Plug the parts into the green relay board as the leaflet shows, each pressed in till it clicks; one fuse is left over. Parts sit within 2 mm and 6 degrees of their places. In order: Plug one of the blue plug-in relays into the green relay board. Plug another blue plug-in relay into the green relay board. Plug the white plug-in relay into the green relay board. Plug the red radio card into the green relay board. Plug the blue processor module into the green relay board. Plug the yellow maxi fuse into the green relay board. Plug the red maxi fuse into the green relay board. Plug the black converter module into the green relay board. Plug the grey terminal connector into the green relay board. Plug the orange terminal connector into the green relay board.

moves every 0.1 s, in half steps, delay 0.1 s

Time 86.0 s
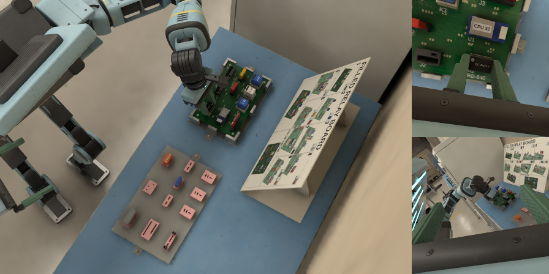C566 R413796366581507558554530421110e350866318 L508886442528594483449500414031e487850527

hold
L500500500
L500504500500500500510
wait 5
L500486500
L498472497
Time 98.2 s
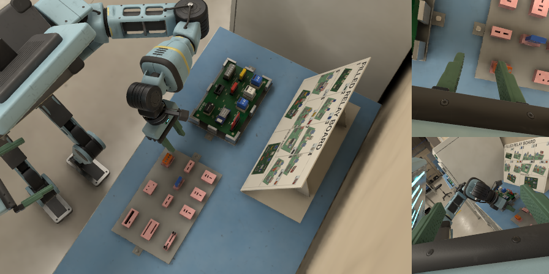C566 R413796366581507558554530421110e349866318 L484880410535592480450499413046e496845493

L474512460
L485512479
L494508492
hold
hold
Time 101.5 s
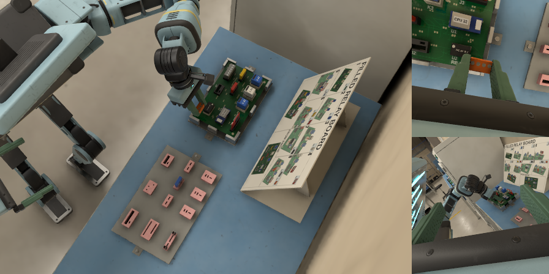C566 R413796366581507558554530421110e349866318 L503876439534591479449499414029e488846524

L551500574
L543516560
L533530546
L519530526
L504524509
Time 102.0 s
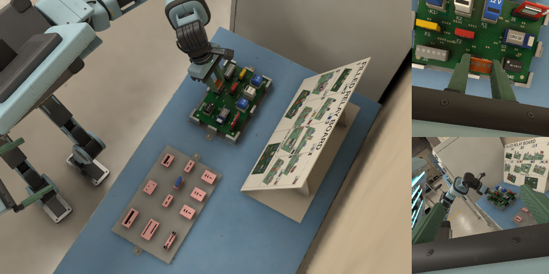C566 R413796366581507558554530421110e349866318 L516878457534592479449499414029e479848541

L500512500
L500504500
hold
hold
L500506500
L500510500503500500500
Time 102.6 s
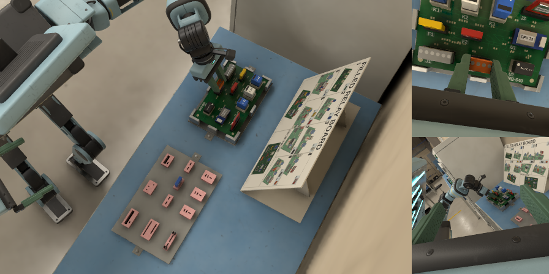C566 R413796366581507558554530421110e349866318 L517881458535591479449500414029e477848542

L500510500
L502510499
L500514500
L500518500
L502524499
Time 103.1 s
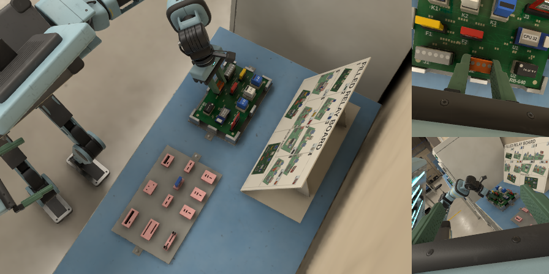C566 R413796366581507558554530421110e349866318 L517884458535592480449500414029e477848542

L503528498
hold
hold
L502508499
L500500500
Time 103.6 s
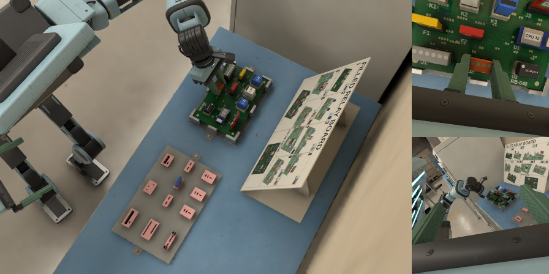C566 R412796366581507558554530421110e349866318 L517885458535591480449500414029e477848542

L500496500
hold
L500496500
hold
hold
L500500500
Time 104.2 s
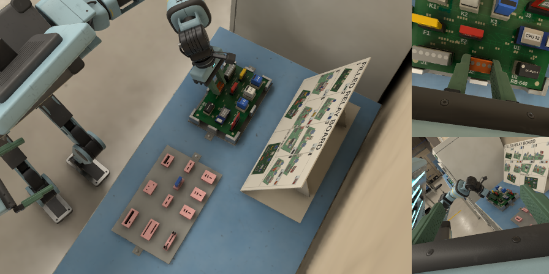C566 R413796366581507558554530421110e349866318 L517885458534592480449501414029e478848542

L500504500499500498510
hold
hold
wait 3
L500486500
L500468500
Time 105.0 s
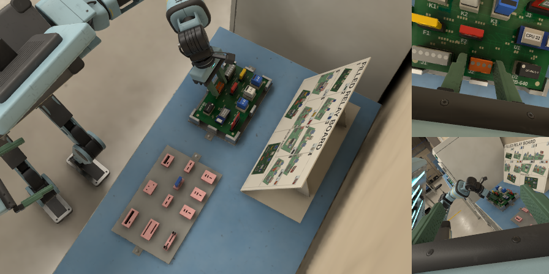C566 R413796366581507558554530421110e349866318 L517885458535592480449500414039e477848542

L505444497
L511426492
Re500502500 L523420484e526482464
L534422476501500502540
L537432473500500500540
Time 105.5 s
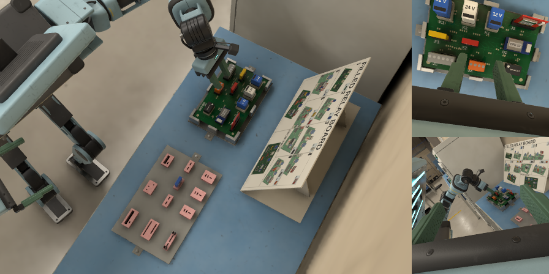C566 R413796366581507558554530421110e349866318 L519870456535592480449500414039e481846537

L533448477500500500540
L523462484500500500540
L513478491500500500536
L507490495
hold
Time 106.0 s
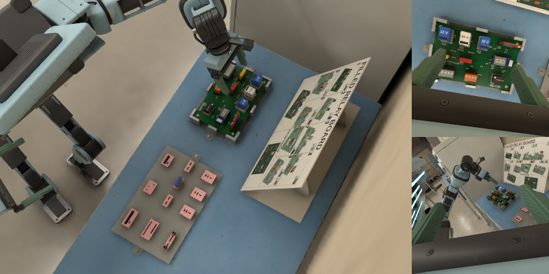C566 R413796366581507558554530421110e349866318 L527856451534592480449500414102e487842527

hold
hold
hold
hold
hold
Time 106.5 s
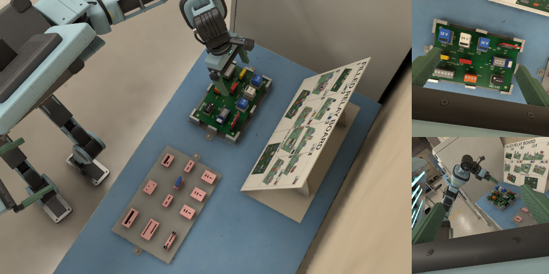C566 R413796366581507558554530421110e349866318 L527856451534592480449500414109e487842527

hold
hold
hold
hold
hold
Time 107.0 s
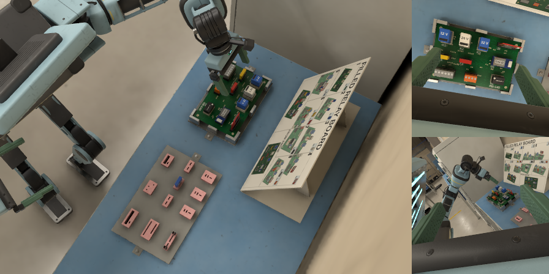C566 R413796366581507558554530421110e349866318 L527856451534592480449500414109e487842527

done
